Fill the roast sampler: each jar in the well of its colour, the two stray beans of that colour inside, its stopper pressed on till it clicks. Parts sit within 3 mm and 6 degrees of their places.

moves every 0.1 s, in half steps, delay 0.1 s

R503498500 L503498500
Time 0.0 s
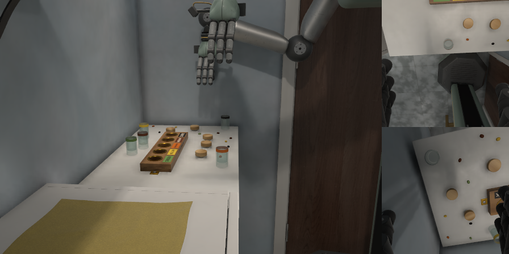C514 R516536594500600500475500403126t500425645i523574647m500574647r477574647e600507579 L522509486500600501524499597126t500576645i523426647m500426647r477426647e534413418

B501501504
B502504513
B505508525
R500498497 B507513538
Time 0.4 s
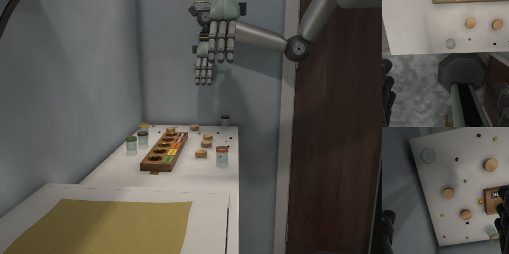C514 R513536591500600500478500403126t500425645i523574647m500574647r477574647e599507578 L522509483500600500522500598126t500576645i523426647m500426647r477426647e535413416

B509517549
B511520559
B512522566
B512525572
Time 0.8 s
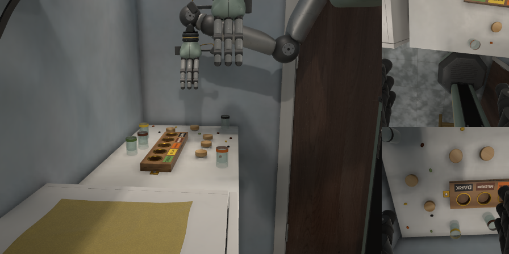C514 R494536558500600500496500400126t500425645i523574647m500574647r477574647e580507561 L522509453500600501503499600126t500576645i523426647m500426647r477426647e549413389

B513526574
B513525575
B513525575
B512524571
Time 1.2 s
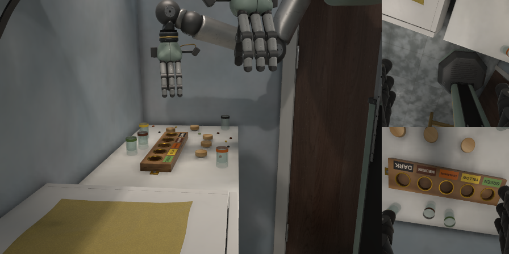C514 R481536519500600500516500401126t500425645i523574647m500574647r477574647e566507542 L530509422500600501483499599126t500576645i523426647m500426647r477426647e565413368

B512523566
B510520559
B508516548
B507513539
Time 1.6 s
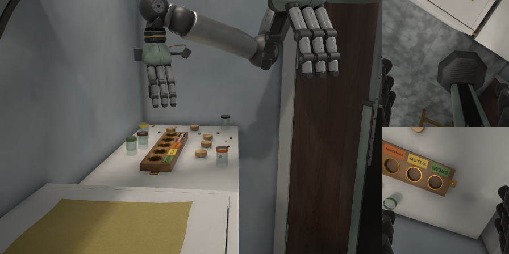C514 R476536480500600500535500406126t500425645i523574647m500574647r477574647e555507518 L542509394500600501465499594126t500576645i523426647m500426647r477426647e588413347

B505508526
B503504513
hold
hold
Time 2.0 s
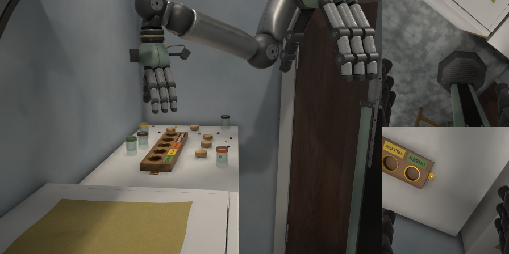C514 R476536466500600500541500409126t500425645i523574647m500574647r477574647e551507508 L548509386500600501459499591126t500576645i523426647m500426647r477426647e599413340

hold
hold
hold
hold
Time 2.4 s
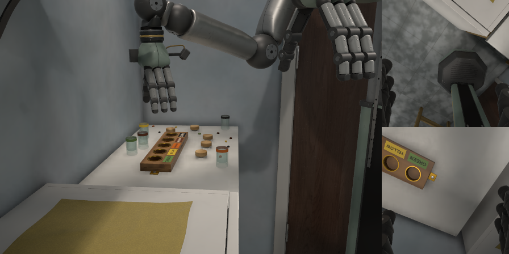C514 R476536467500600500541500409126t500425645i523574647m500574647r477574647e551507508 L548509386500600501459499591126t500576645i523426647m500426647r477426647e599413340

hold
hold
hold
R498496504500500503500
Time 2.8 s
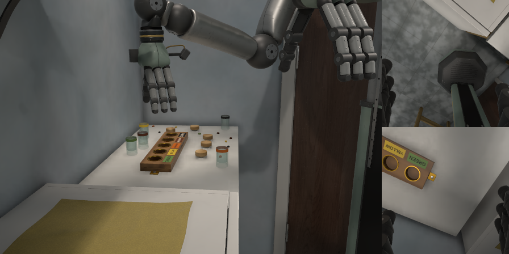C514 R476536466500600500541500409126t500425645i523574647m500574647r477574647e551507508 L548509386500600501459499591126t500576645i523426647m500426647r477426647e599413340

R488490505502498511500
R474478507507494526500
R464464505510488539500
R463452498509480550500e480500560
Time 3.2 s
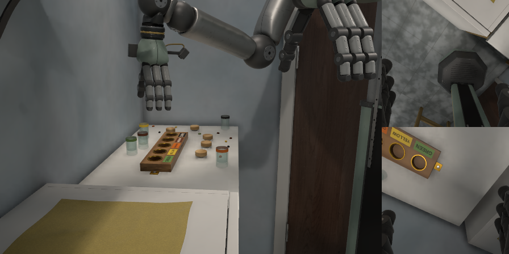C514 R471532467486599503543509410126t500425645i523574647m500574647r477574647e550508511 L548509386500600501459499591126t500576645i523426647m500426647r477426647e599413340

R473446484509472556500e481498570
R495452470505466554500e479494579
R520464459501460547500e483490584
R544478456500456537500e486488578
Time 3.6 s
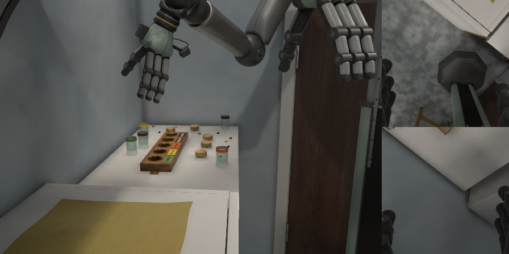C514 R466522462448585501553533422126t500425645i523574647m500574647r477574647e546507527 L548509386500600501459499591126t500576645i523426647m500426647r477426647e599413340

R559492459498458525500
R560504469498466515500
R549508481498476507500
R527504492500486503500
